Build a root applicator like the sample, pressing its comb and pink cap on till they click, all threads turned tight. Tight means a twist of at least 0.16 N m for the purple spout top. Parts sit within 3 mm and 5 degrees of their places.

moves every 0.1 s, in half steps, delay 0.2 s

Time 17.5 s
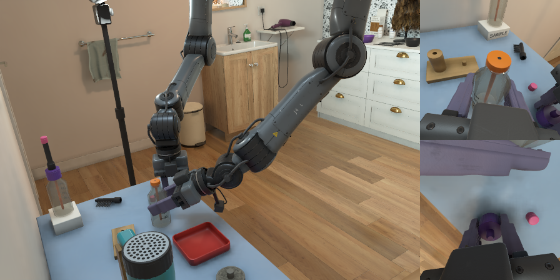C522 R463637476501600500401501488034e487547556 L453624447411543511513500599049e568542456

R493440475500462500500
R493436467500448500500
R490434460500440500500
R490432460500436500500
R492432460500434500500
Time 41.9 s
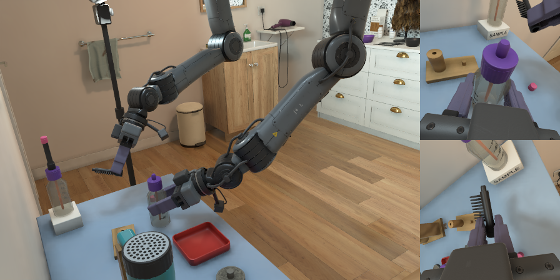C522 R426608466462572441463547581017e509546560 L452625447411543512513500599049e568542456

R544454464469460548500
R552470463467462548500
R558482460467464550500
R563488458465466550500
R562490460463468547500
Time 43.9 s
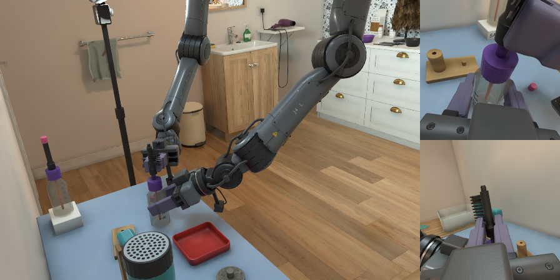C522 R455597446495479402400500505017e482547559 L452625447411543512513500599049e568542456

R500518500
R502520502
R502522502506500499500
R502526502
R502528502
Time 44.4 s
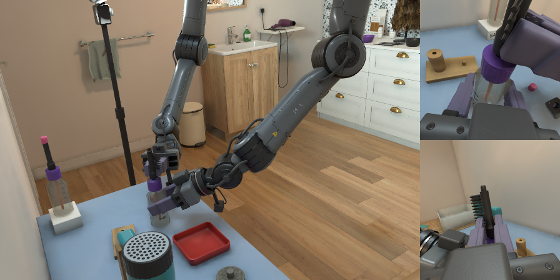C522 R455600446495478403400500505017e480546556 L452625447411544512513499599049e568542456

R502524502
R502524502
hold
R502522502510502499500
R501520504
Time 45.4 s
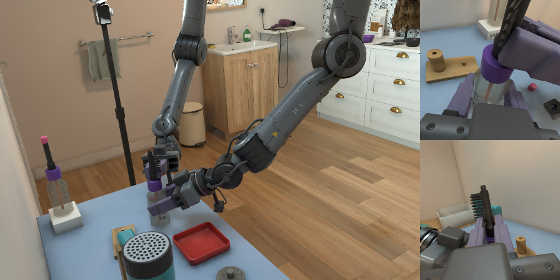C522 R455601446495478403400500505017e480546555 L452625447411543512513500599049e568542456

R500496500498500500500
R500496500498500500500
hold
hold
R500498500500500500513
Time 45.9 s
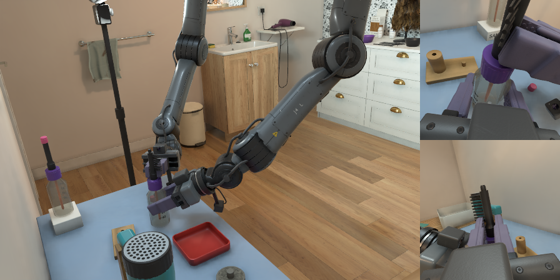C522 R455601446495479402400500505017e480546556 L452624447410543512513500599049e568542456

hold
hold
hold
hold
hold
R500502502
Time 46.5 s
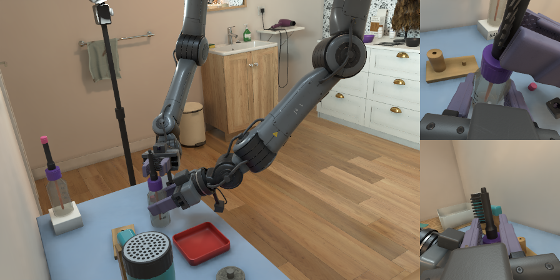C522 R456600446495479402400500505030e481546557 L453625447411543512513500599049e568542456

R501504510
R501504522
R501506538502500500500
R499508550508498499506
R494506554524496499500
R487510551542496502500
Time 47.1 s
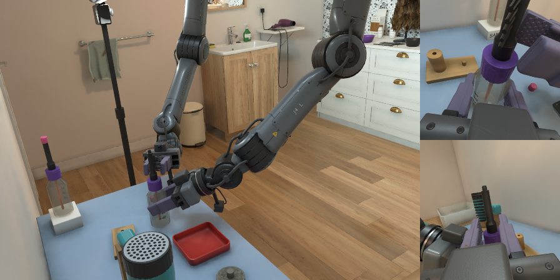C522 R456601451495480402400500506030e481547561 L452624447411543512513500599049e568542456

R481528550556494502500
R477550547566490503500
R473568547570488502500
R475576549568490502500
R477578549566490501500
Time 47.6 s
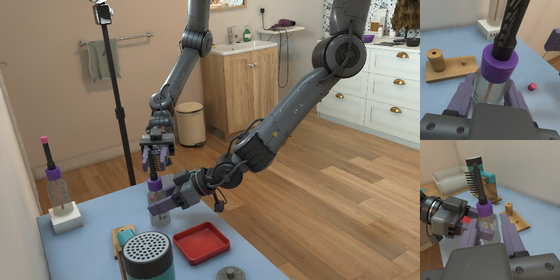C522 R452608465500522402400497499036e483543583 L452625447411543512513500599049e568542456

R479572548563490501500e459494488
R482552538548492501500
R490532527532494501500
R496516514516496500500
R497506504506500501500
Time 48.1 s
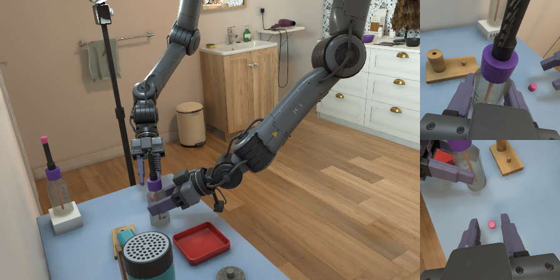C522 R446626477508571430401499489036e473541584 L452624447411543512513500599049e568542456

hold
hold
hold
hold
R503504496500498500496
R503510490
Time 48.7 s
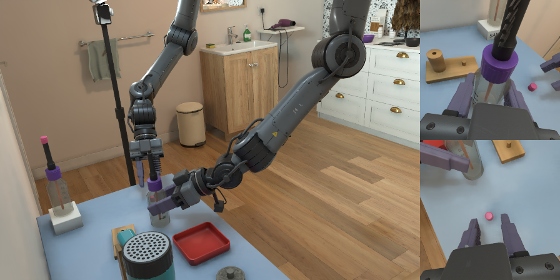C522 R445628479508577436401500488036e471541583 L452625447411543512513500599049e568542456

R504518484
R507524481
R505524479
R503522480
R502516486
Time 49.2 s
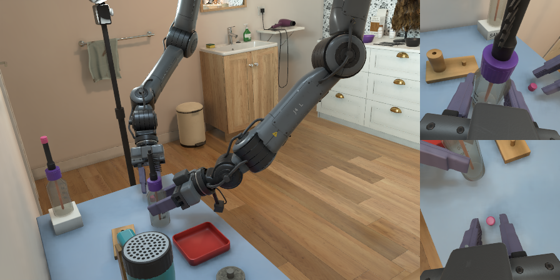C522 R446633476509577436401500487032e471542579 L452625447411543512513500599049e568542456

R501510492500500500468
hold
hold
hold
hold
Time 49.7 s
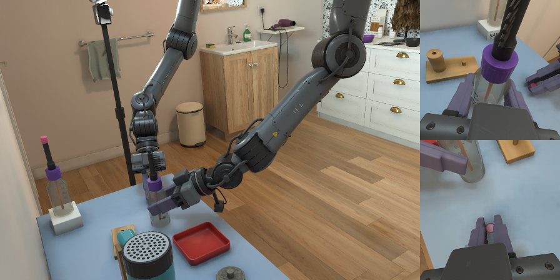C522 R447636473509576436401500487015e471543574 L452625447411543512513500599049e568542456

R500492500
R500478498
R501454492
R505432482
R510410469
R512394459
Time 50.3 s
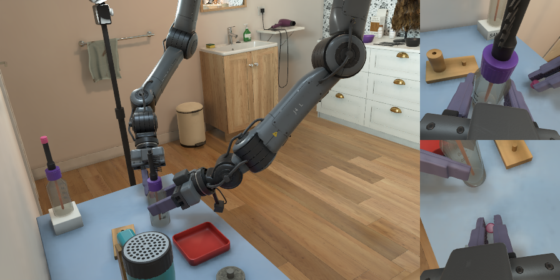C522 R447632473508577436401500487015e471542576 L452625447411543512513500599049e568542456

R512386455
R514384456
R515384454
R515386454
R513392453
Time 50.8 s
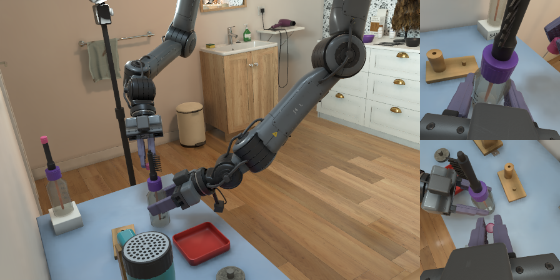C522 R450602462508577436401500487015e470542578 L452625447411543512513500599049e568542456

R513406453
R514446456e493504447
R514490460
R510520469
R505528480
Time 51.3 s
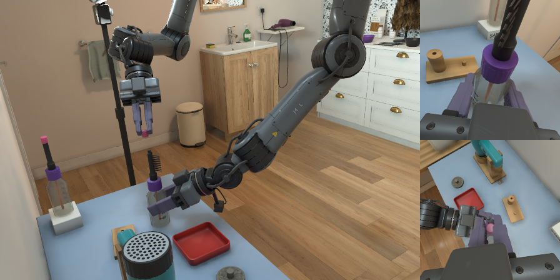C522 R454576449508577436401500487015e465542566 L452624447411543512513500599049e568542456

R503520492
R502508498
R500502500
hold
hold
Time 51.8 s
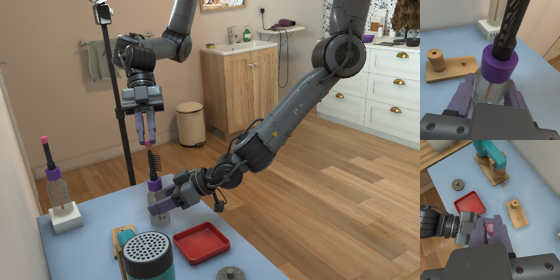C522 R455581445508577436401500487015e467543562 L452625447411543512513500599049e568542456

R500502500
R500504500
R502506500
R502508502502500500500
R500510502
R500508500
R500508500
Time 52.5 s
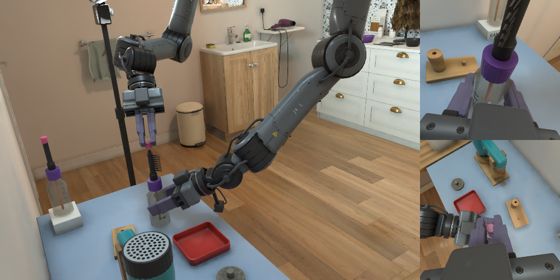C522 R456582445508577437401500487015e467543563 L452625447411543512513500599049e568542456

R500506500
R500504500
R500504500
hold
hold
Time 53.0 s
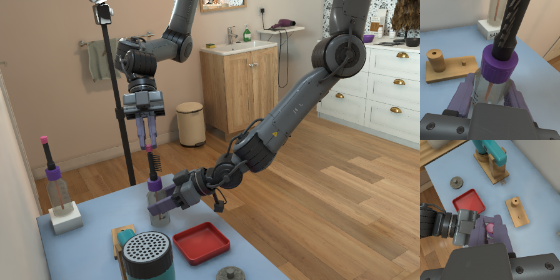C522 R456584445508577437401500487015e467543563 L452625447411543512513500599049e568542456

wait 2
R500502500
R500504500
R500508500502500500500
R500510500
R502514502
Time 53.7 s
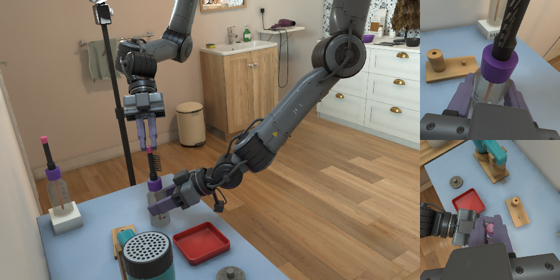C522 R456585445508577437401500487015e467543563 L452625447411543512513500599049e568542456

R501518504
R501522504
hold
R503524505506500501500
hold
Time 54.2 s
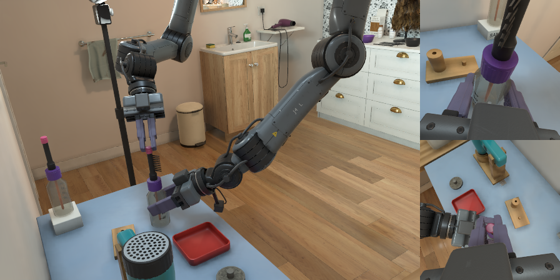C522 R455585445508576436401500487015e467543563 L452625447411544512513499599049e568542456

hold
R503522507
R503518507504500499500
R503512505
R503506505502500500500
R503502505
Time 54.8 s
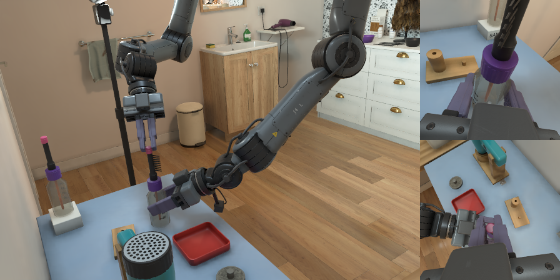C522 R455585445508577436401500487015e467543563 L452625447411543512513500599049e568542456

R502500502
hold
R500500500
hold
hold
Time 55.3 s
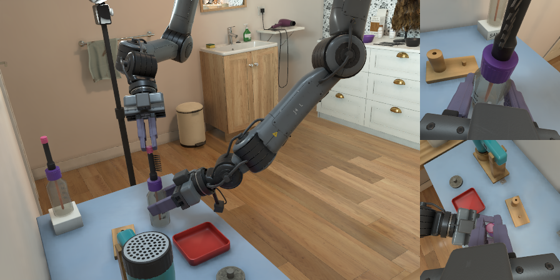C522 R456585445508577437401500487015e467543563 L452624447411543512513500599049e568542456

hold
R500498498
hold
R498502498
R498506500
R500510500
R502514502502500500500
R501518504
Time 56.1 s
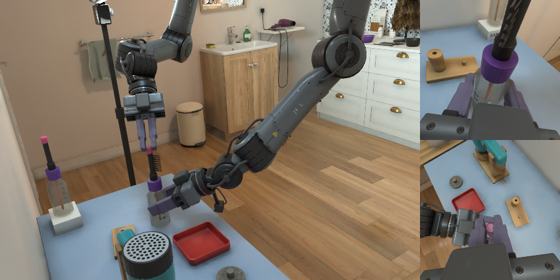C522 R456585445508577437401500487015e467543563 L452625447411544512513500599049e568542456

R501524504504500499500
R503526505
R503528507506500501500
R503530507
R503528507
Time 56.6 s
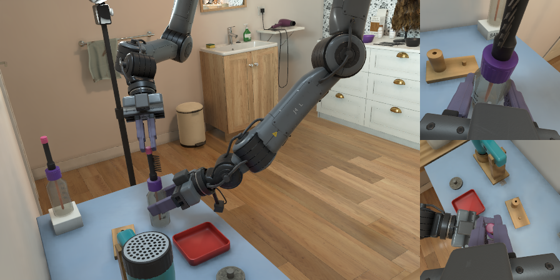C522 R455585444509577436401500487015e467543563 L452625447411544512513500599049e568542456

hold
R505526509
R503524507
R503518507
R503512507504500501500
R503506507502500500500
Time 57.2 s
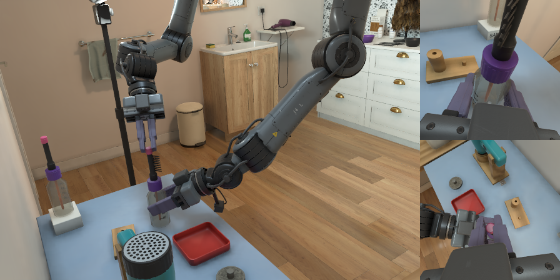C522 R455586444508577436401500487015e467543563 L452625447411543512513500599049e568542456

R501502504
R502498502
R502498502500500498500
hold
hold
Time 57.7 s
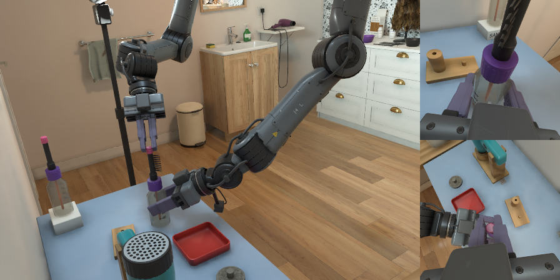C522 R456585445508577437401500487015e467543563 L452624447411543512513500599049e568542456

R500498500
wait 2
R500502500
R500504500500500500525 L500504500500500500523
L500502500500500500500
hold
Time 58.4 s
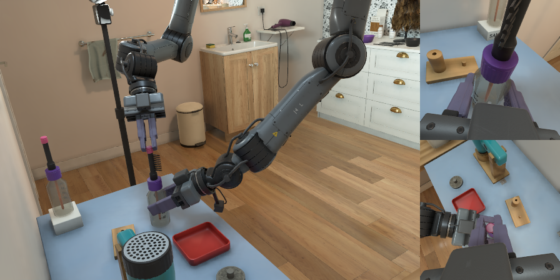C522 R456585445508577437401500487015e467543563 L452624447411543512513500599049e568542456

L500502500
hold
hold
R500500500
R499496504 L506498501
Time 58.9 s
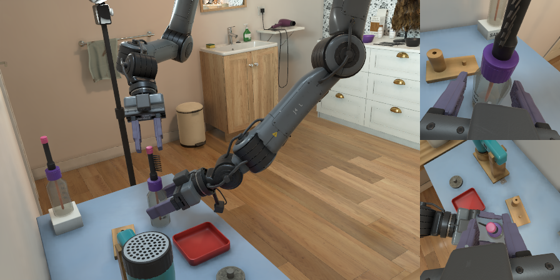C522 R456586445508577437401500487040e467543564 L452625447411543512513500599072e567542456

R499490508 L512494500
R498482516 L525488497
R497472524 L533482495
R498464530 L541478494
R498458530 L543474494
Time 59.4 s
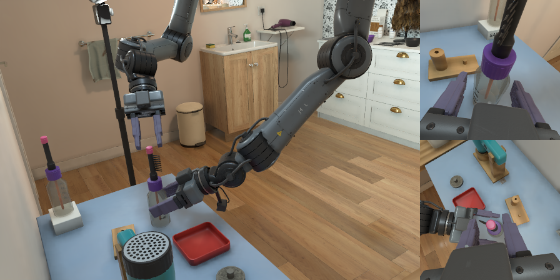C522 R455583447508577437401500487040e467543565 L455623447411543512513500599072e572543456

R496456528 L543470494
R494456525 L541468496
R497468518e492498501 L531474496
R499480510e496500497 L519484497
R499492504
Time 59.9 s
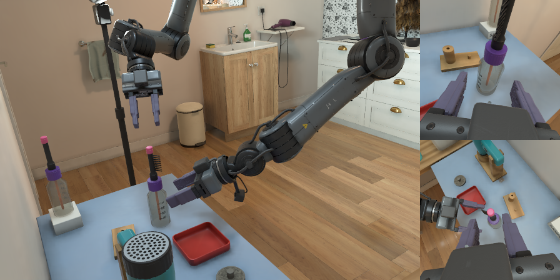C522 R454572455508577437401500487040e464541569 L467616445411544512513500599072e590544456

L500498500
hold
hold
hold
hold
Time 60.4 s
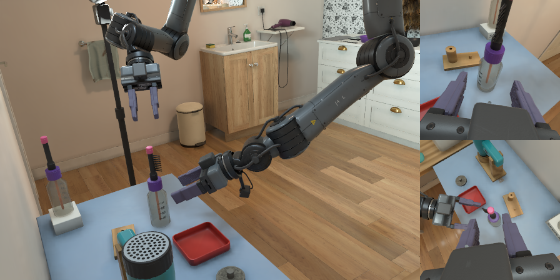C522 R454569456508577437401500487040e464541569 L469614445411543512513500599072e594544455

hold
hold
hold
hold
hold
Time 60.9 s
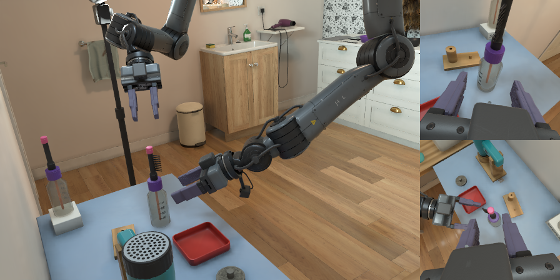C522 R454570456508577437401500487040e464541569 L469614445411543512513500599072e594544455

hold
hold
hold
hold
hold
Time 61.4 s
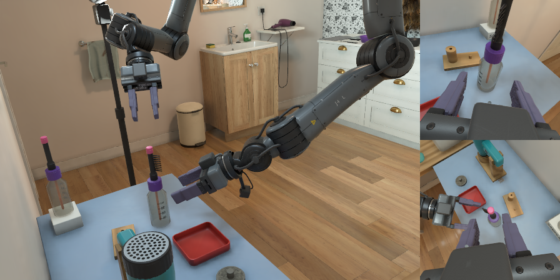C522 R454570456508577437401500487040e464541569 L469614445411543512513500599072e594544455

done
